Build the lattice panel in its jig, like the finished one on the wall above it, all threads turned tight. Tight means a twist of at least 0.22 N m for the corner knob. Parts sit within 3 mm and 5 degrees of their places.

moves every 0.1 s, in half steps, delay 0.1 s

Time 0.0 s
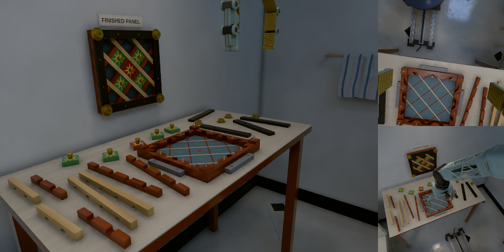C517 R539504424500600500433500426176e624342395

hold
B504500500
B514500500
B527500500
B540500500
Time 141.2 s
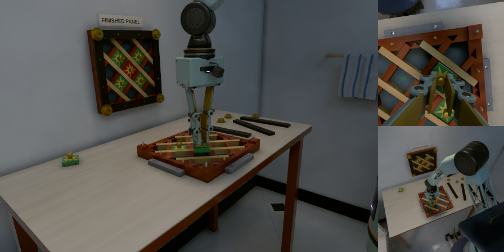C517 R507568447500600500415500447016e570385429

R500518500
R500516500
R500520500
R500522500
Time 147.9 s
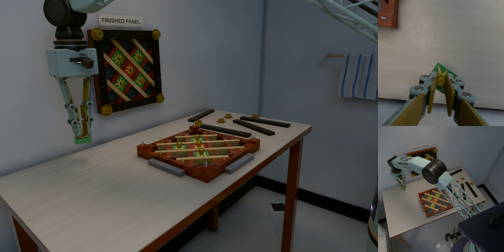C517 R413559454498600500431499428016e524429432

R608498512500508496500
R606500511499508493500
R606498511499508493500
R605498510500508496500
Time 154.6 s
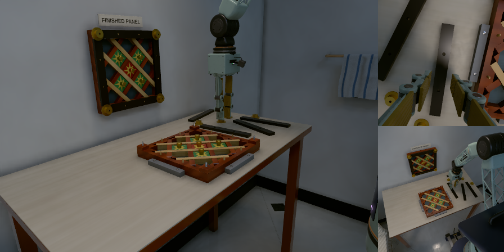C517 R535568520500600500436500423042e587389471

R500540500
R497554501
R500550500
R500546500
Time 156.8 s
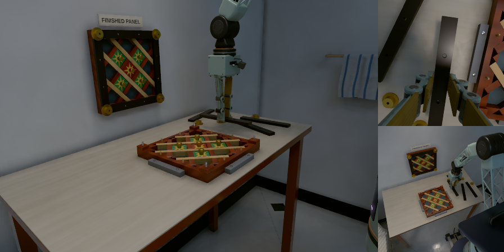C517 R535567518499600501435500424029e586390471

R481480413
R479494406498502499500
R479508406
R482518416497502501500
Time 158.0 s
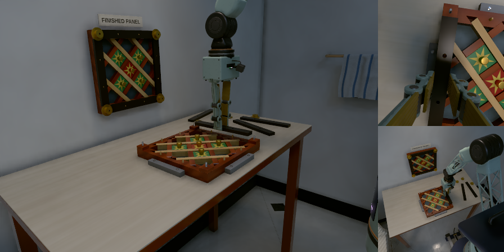C517 R528570490500600500433500426029e581385454

R500518500
R500516500
R500518500
R500518500
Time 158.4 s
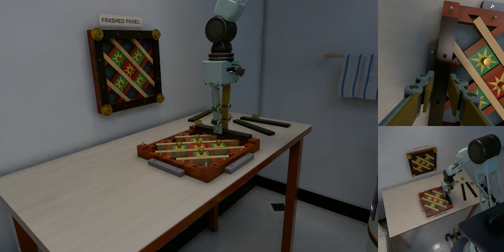C517 R528573490500600500433500426029e579387456

R500512500
hold
hold
hold
R500500500500500500511
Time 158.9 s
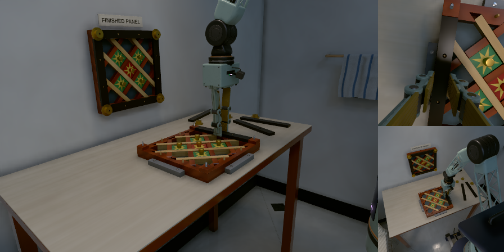C517 R528575490500600500433500426029e577388457

hold
hold
hold
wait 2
R502476501
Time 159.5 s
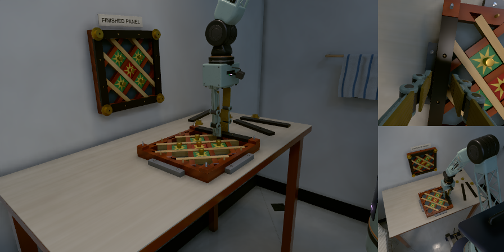C517 R528575490500600500433500426040e577388457

R506452507500502500500
R525436524500506500500
R543442547500512500503
R561464566500516500500
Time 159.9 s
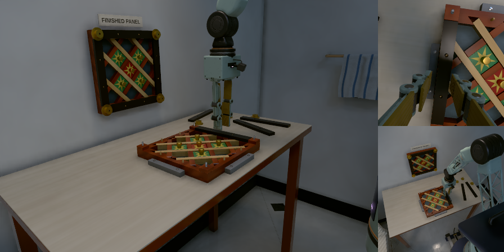C517 R530567492500600500432500427040e584384455

R571486574500518500500
R574502580501520498500
R577500579501520498500
R577502579502520496500
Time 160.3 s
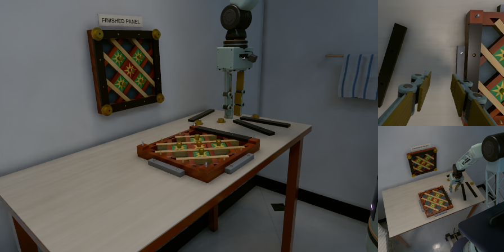C517 R544562506499600499423498436043e595381461

R577502579502520496500
R575506578503520497500
R571512574503518497500
R550524552503514497500
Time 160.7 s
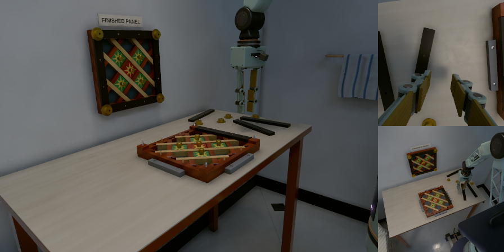C517 R560563523498600499415498448043e603382470

R528534532
R510526511504502495500
hold
R501500498
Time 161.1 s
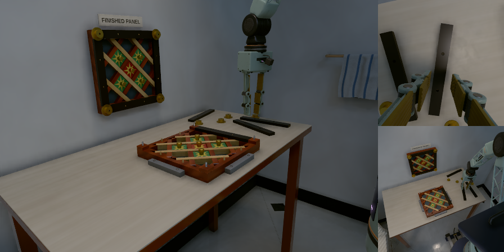C517 R567568530499600499412499453043e605385477

hold
hold
hold
R499520502
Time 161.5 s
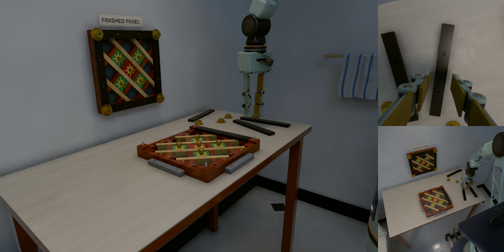C517 R567568530500600500412500453043e605385477

R497540501
R499554502
R500552500500502500500
R500544500
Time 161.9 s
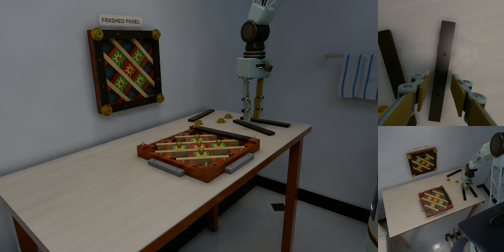C517 R567574530500600500412500453043e601388481

R500536500
R501520498
hold
hold
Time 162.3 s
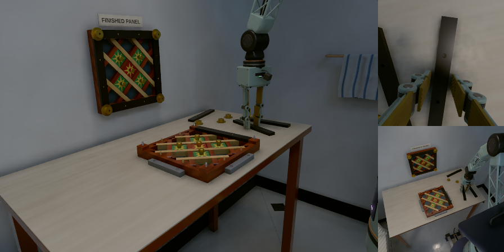C517 R567582530500600500411500454043e598393486

R500498500500500500460
R500500500500500500460
R500500500500500500460
R500500500500500500462
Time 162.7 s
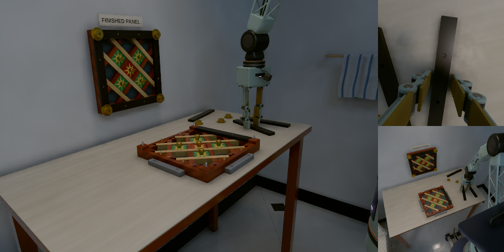C517 R567582530500600500411500454042e598393486

hold
hold
hold
hold
R500472500
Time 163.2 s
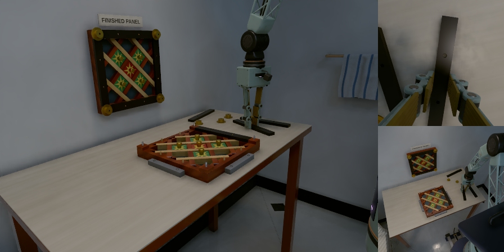C517 R567582530500600500411500454029e598393486

R499444497
R493416491500498500500
R481412479500496500500
R457432453498494499500
